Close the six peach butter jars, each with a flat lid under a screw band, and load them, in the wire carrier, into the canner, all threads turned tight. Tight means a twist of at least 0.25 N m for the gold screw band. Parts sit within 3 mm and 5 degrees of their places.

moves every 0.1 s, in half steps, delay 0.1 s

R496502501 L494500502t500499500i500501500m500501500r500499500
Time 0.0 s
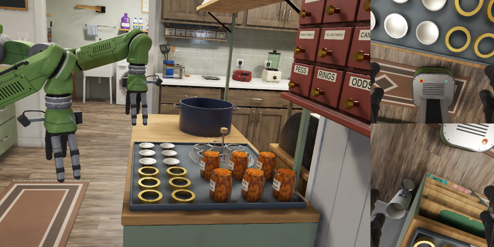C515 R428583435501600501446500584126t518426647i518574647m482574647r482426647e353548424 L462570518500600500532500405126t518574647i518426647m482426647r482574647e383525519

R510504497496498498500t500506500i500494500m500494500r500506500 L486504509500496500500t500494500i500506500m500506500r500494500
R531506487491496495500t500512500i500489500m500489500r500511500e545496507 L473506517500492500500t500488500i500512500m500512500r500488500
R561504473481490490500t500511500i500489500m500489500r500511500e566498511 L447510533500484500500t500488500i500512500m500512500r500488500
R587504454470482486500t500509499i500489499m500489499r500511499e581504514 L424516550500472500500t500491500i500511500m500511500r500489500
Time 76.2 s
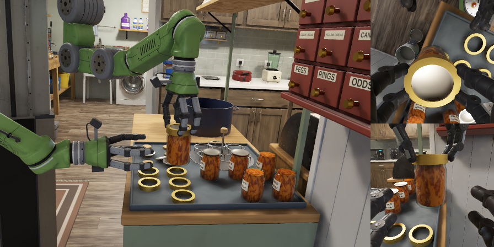C515 R481575447596500527527500404098t518443647i518557647m482557647r482443647e350546454 L501558453500600500445500584056t519536646i518464646m482464646r482536646e438523494

Li503538487m503538487r504463488
Li504538487m504538487r504463488
L494496499i504538487m504538487r504463488
Li504538487m504538487r504463488
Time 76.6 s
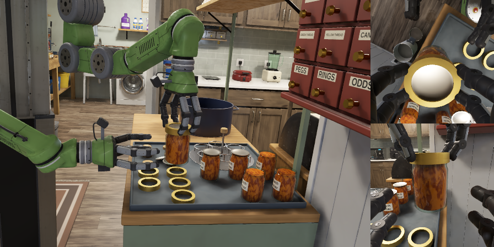C515 R482575447596500527527500404098t518443647i518557647m482557647r482443647e350546454 L500558453500600500442500581056t519536646i518464646m482464646r482536646e438523494

Li504538487m504538487r504463488
Li504538487m504538487r504463488
R491500495 Li504538487m504538487r504463488
R489498493 Li504538487m504538487r504463488
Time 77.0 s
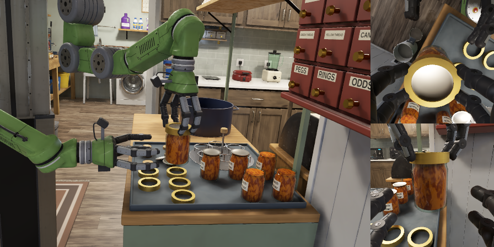C515 R482575447596500527527500404098t518443647i518557647m482557647r482443647e350546454 L501558453500600500442500582056t519536646i518464646m482464646r482536646e438523494

Li504538487m504538487r504463488
Li504538487m504538487r504463488
Li504538487m504538487r504463488
Li504538487m504538487r504463488
R501500502t500505500i500497500m500497500r500503500 Li504538487m504538487r504463488
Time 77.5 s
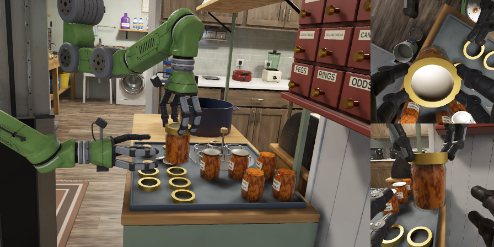C515 R482574446596500527527500404098t518443647i518557647m482557647r482443647e350546453 L500558453500600500442500582056t519536646i518464646m482464646r482536646e438523494

R518500509t500506500i500496500m500496500r500504500 Li504538487m504538487r504463488
R538498515 Li504538487m504538487r504463488
R555498522i500496500m500496500r500504500 Li504538487m504538487r504463488
R560496523i500496500m500496500r500504500 Li504538487m504538487r504463488
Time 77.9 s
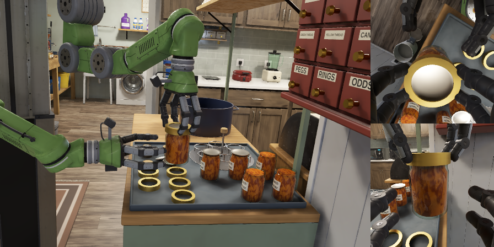C515 R490574449596500527527500404088t518449647i518553647m482553647r482447647e358545453 L500558453500600500442500582056t519536646i518464646m482464646r482536646e438523494

R547498516i500496500m500496500r500504500 Li504538487m504538487r504463488
R529498510t500502500i500496500m500496500r500504500 Li504538487m504538487r504463488
R511498507i500496500m500496500r500504500 Li504538487m504538487r504463488
R500496503t500503500i500496500m500496500r500504500 Li504538487m504538487r504463488
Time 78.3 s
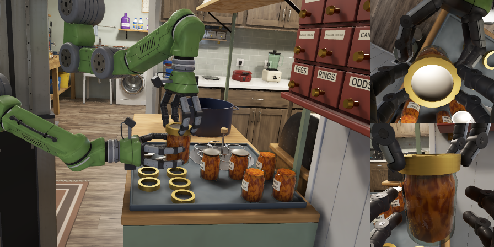C515 R499574452596500527527500404083t518450647i518549647m482549647r482451647e365544452 L501558453500600500442500582056t519536646i518464646m482464646r482536646e438523494

Rt500503500i500496500m500496500r500504500 Li504538487m504538487r504463488
Rt500503500i500495500m500495500r500505500 Li504538487m504538487r504463488
Rt500503500 Li504538487m504538487r504463488
Rt500503500i500495500m500495500r500505500 L496498501500506500500i504538487m504538487r504463488
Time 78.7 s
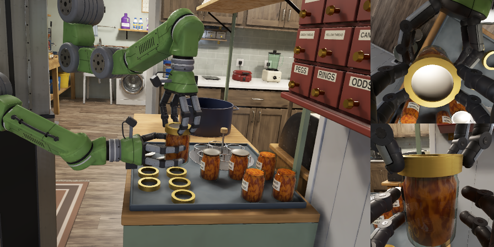C515 R499574452596500527527500404074t518454647i518544647m482544647r482456647e366544452 L500558453500600500442500582056t519536646i518464646m482464646r482536646e438523494

Rt500503500i500495500m500495500r500505500 L496498501500526500500i504538487m504538487r504463488e524494507
Rt500503500i500495500m500495500r500500499 L493498501500548500500i504538487m504538487r504463488
Rt500504500i500495500m500495500r500499500 L493498501502564499500i504538487m504538487r504463488
Rt500504500i500495500m500495500 L493498501502574499500i504538487m504538487r504463488
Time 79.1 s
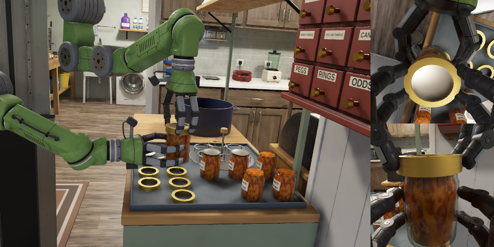C515 R499574452596500527527500404066t518457647i518539647m482539647r482457647e366543452 L500558453500600500471500596056t519536646i518464646m482464646r482536646e437521494

Rt500500499i500500499m500499500 L494496499500578500500i504538487m504538487r504463488
Rt500508499i500489498m500489498r500513499 L494498499500580500500i504538487m504538487r504463488
Rt500519497i500474494m500474494r500528495 L496498501500580500500i504538487m504538487r504463488
Rt500529494i500461488m500461487r500541489 L496496501500578500500i504538487m504538487r504463488
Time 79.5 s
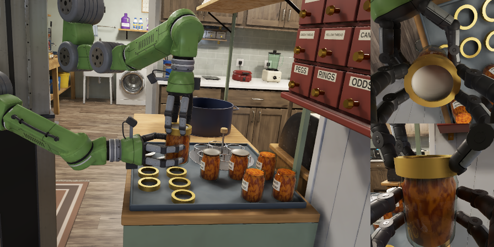C515 R499574452596500527527500404063t518458647i518537646m482537647r482458647e366543452 L500558453500600500523500597056t519536646i518464646m482464646r482536646e437519495

R492498499t500529493i500461487m500461487 L496496501500578500500i504538487m504538487r504463488e524500504
Rt500528493 L494498499499580498500i504538487m504538487r504463488
Rr500539489 L494498499500580497500i504538487m504538487r504463488
L496496501502578499500i504538488m504538487r504463488e525500502
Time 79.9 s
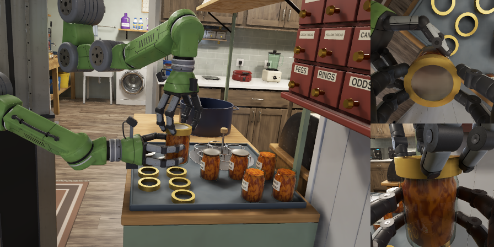C515 R500574452596500527527500404061t518459646i518536646m482536646r482459647e366544452 L500558453499600500574501567056t519536646i518464646m482464646r482536646e437517495

L496496501502578499500i504538488m504538487r504463488
Re533490502 L496496501499580498500i504538487m504538487r504463488e527506504
L496496501499580498500i504538487m504538487r504463488
Re534488503 L496498501502578499500i504538487m504538487r504463488e524502504
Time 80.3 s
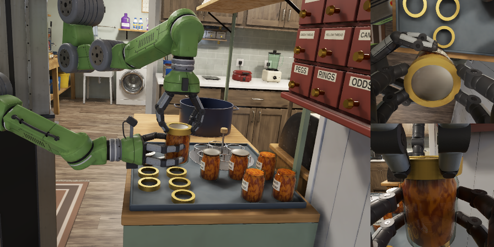C515 R500574452596500527527500404061t518459646i518536646m482536646r482459647e366544452 L500558453499600500600501507056t519536646i518464646m482464646r482536646e437517495

L496496501502580499500i504538487m504538487r504463488
Re534488503 L494496499499576498500i504538487m504538487r504463488e524502504
L494496499499562498500i504538487m504538487r504463488
L496496501500550497500i504538487m504538487r504463488
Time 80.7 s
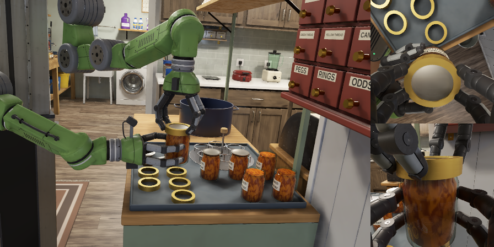C515 R500574452596500527527500404061t518459646i518536646m482536646r482459647e366543452 L500558453499600500589501454056t519536646i518464646m482464646r482536646e436517495

L496496501499546498500i504538487m504538487r504463488
L496496501500544500500i504538487m504538487r504463488
L496496501500544500500i504538487m504538487r504463488
L494496499499544498500i504538487m504538487r504463488
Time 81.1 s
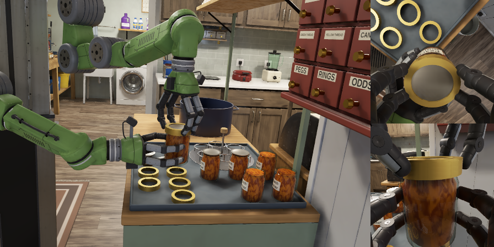C515 R500574452596500527527500404061t518459646i518536646m482536646r482459646e366543452 L500558453499600501571501430056t519536646i518464646m482464646r482536646e436515495

L494496499499544498500i504538487m504538487r504463488
L494494499500544497500i504538487m504538487r504463488
R494492499500500497500 L497486500497544497500i504538487m504538487r504463488
R496488498 L497482500496542495500i504538487m504538487r504463488
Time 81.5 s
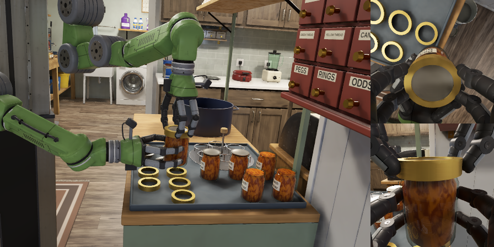C515 R499576452596501527527500404061t518459646i518536646m482536646r482459646e366544452 L500560453498600502544502410056t519536646i518464646m482464646r482536646e436514495

L499478498496530495500i504538487m504538487r504463488
R493498501500500500500 L494496502500498500500i504537487m504538487r504463488
R491498502 Li504537487m504538487r504463488
Li504537487m504538487r504463488
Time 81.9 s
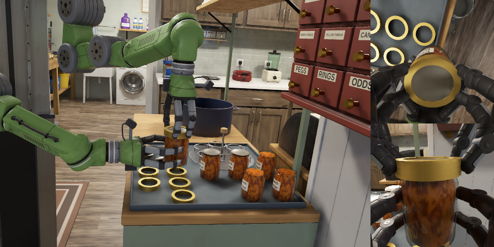C515 R499576453597501525525500403061t518459646i518536646m482535646r482459647e365544453 L500561454497600501535502406055t519536646i518464646m482464646r482536646e436515496

Li504537487m504538487r504463488
Li504537487m504538487r504463488
Li504537487m504538487r504463488
R493494498 L496494501500506497500i504537487m504538487r504463488
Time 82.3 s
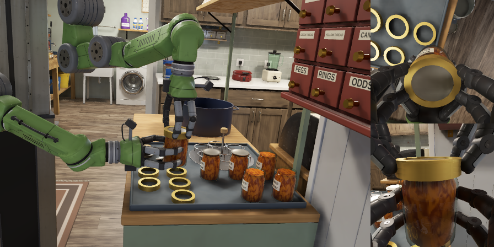C515 R499576453597501526526500403061t518459646i518536646m482535646r482459647e365544452 L500561454497600501535502406055t519536646i518465646m482464646r482536646e436514496

L496494501499514498500i504537487m504538487r504463488
Ri500463488m500464488r500540488 L496492501499512498500i504537487m504538487r504462488
Li504537488m504538487r504462488
L497488500500504497500i504537488m504538487r504462488
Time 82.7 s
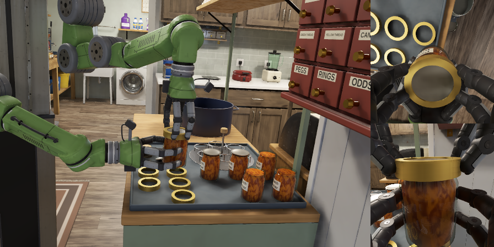C515 R498577453597502525525500403061t518459646i518535646m482535646r482459647e365544453 L499561454497600501530502404055t519536646i518465646m482464646r482537646e436515496

Li504537488m504538487r504462488
R492498499500500500500 Li504537488m504538487r504462488
Li504537488m504538487r504462488
Li504537487m504538487r504462488
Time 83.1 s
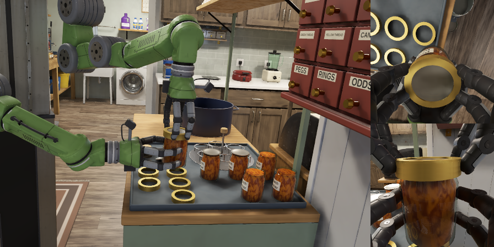C515 R498577453597502524524500403061t518459646i518536646m482535646r482459647e364545453 L499562454497600501529502404055t519536646i518465646m482464646r482537646e436514496

Li504537487m504538487r504462488
Li504537487m504538487r504462488
R492498499500500500500 Li504537488m504538487r504462489
Li504537488m504538487r504462489
Li504537488m504538487r504462488
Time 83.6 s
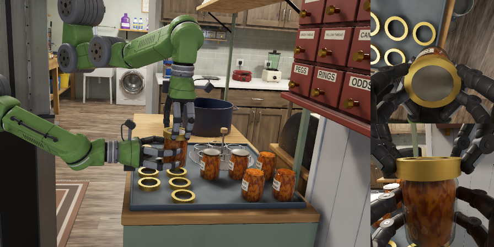C515 R498577453597503523523500403061t518459646i518536646m482535646r482459647e364545454 L499562454497600501529502404055t519536646i518465646m482464646r482537646e436515496

Li504537488m504538487r504462488
Rt500525494i500467490m500467490r500536490 Li504537488m504538487r504462488
Rt500512499i500484498m500484498r500517498 Li504537488m504538487r504462488
Rt500499500i500500501m500500501r500500501 Li504537488m504538487r504462488
Ri500501500m500501500r500499500 Li504537488m504538487r504462488
Rt500499500i500502500m500502500r500499500 Li504537488m504538487r504462488
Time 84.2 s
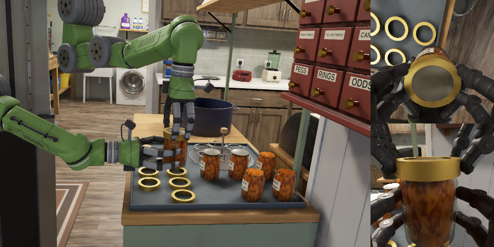C515 R498577453597502523523500403064t518456647i518537646m482536647r482456647e364545454 L499562454497600502529502404055t519536646i518465646m482464646r482537646e436515496

Rt500499500i500502500m500502500r500500499 Li504537488m504538487r504462488
Rt500497500i500504500m500504500r500498500 Li504537488m504538487r504462488
Rt500493500i500510500m500511500r500494500 Li504537488m504538487r504462488
Rt500493500i500510500r500493500 Li504537488m504538487r504462488
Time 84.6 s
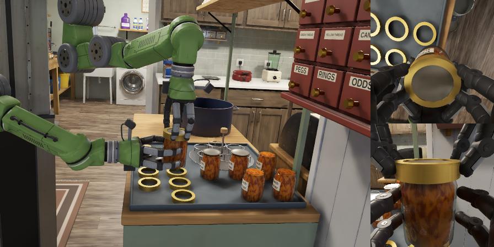C515 R498577453597502523523500403072t518453647i518541646m482541646r482453647e364545453 L499562454497600502528503404055t519536646i518465646m482464646r482537646e436514496

Rt500497500r500495500 Li504537488m504538487r504462488
Rt500502500r500500499 Li504537488m504538487r504462488
R478496495500494497500r500503500 Li504537488m504538487r504462488
R457492486 Li504537488m504538487r504462488
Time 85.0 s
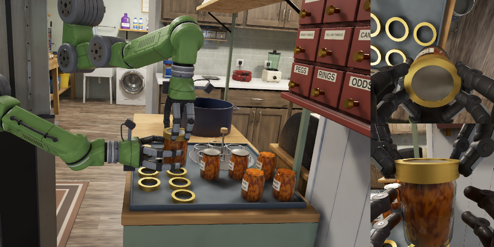C515 R498577453597502524524500403082t518450647i518548646m482548646r482449647e364545453 L499562454497600502528503404055t519536646i518465646m482464646r482537646e436514496

R427492475 L501484507i504537488m504538487r505462488
R398496467 L508484525i504537488m504538487r505462488e527514514
R383500462500498497500 L518482553496498495500i504537488m504538487r505462488
R380500459 L524504586500494500500i504537488m504538487r505462488e532530533
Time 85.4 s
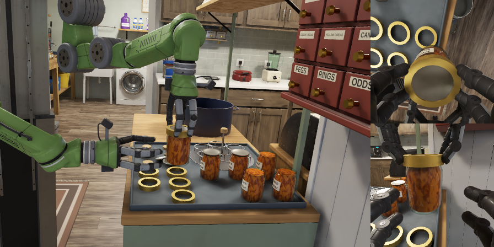C515 R478575446596502526526500404080t518452647i518548646m482548646r482451647e347546455 L502560460499600500528501404055t519536646i518465646m482464646r482537646e436516498

R383500456 L534510604500492500500i505537488m504538487r505462488e539538535
R387492454 L538508609502492499500i505537488m504538487r505462488
R388484449 L535508611502492499500i505537488m505538487r505462488
R391476447e464484516 L530508612502492499500i505537488m505538487r505462488e540514539
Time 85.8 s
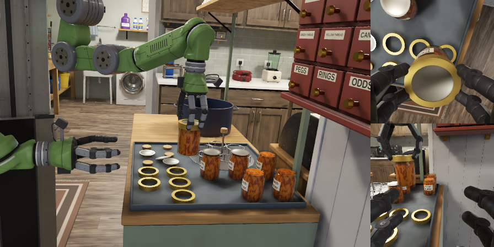C515 R454574437596502527527500404080t518452647i518548646m482548646r482451647e331546460 L511562483499600500534500406055t519536646i518465646m482464646r482537646e437521506

R393468446502498496500 L523504613502490499500i505537488m505538487r505462488
R395464444 L516506617502490499500i505537488m505538487r505462488
R404466447 L513506616502492499500i505537488m505538487r505462488
R419474452 L514504618502492499500i505537488m505538487r505462488
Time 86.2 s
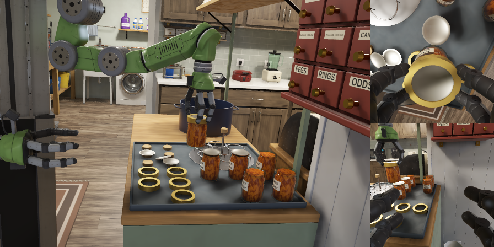C515 R432566426596501527527500404080t518452647i518548646m482548646r482451647e324542465 L517563508499600499540500409055t519536646i518465646m482464646r482537646e439522514

R441484463 L514510615502490499500t498474493i505537488m505538487r505462488
R460494473 L513518614503492497500i505537488m505538487r505462488
R479500484 L512530609502494499500i505537488m505538487r505462488
L514538608502494499500t499474493i505537488m505538487r505462488
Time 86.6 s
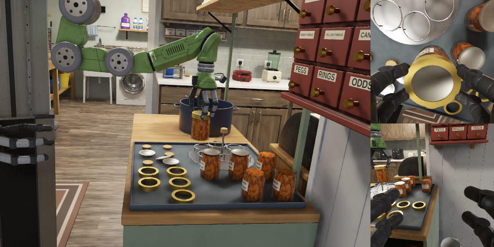C515 R424564420596500527527500404080t518452647i518548646m482548646r482451647e324542465 L522567533500600499546500411055t519536646i518465646m482464646r482537646e442524522

R495502497 L514542608i505537488m505538487r505462488
Re498490501 L512540606500496497500i505537488m505538487r505462488
L509536596i505537488m505538487r505462488
L508532582i505537488m505538487r505462488
